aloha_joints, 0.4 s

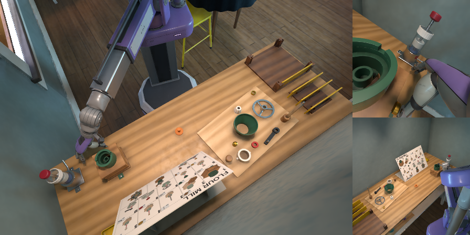R joints 32 84 175 -21 -52 50, 679 -439 41, 15 6 -99, 31 -95 -1, 93, tips 12 -10 122, 24 104 119, 7 105 123, -9 32 78, -18 32 70. Torso joints 642. Base. Camera 980 -56 843, -42 4 -91, 25 97 -8
[0.567, 1.472, 0.175, -0.361, -0.905, 0.881, 1.00, 0.012, -0.010, 0.122, 0.024, 0.104, 0.119, 0.007, 0.105, 0.123, -0.009, 0.032, 0.078, -0.018, 0.032, 0.070, 0.642, 0.000, 0.000, 0.000]

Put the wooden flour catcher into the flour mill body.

[0.586, 1.487, 0.163, -0.347, -0.912, 0.855, 1.00, 0.018, -0.009, 0.123, 0.024, 0.104, 0.119, 0.007, 0.104, 0.123, -0.009, 0.032, 0.078, -0.017, 0.032, 0.070, 0.642, 0.000, 0.000, 0.000]
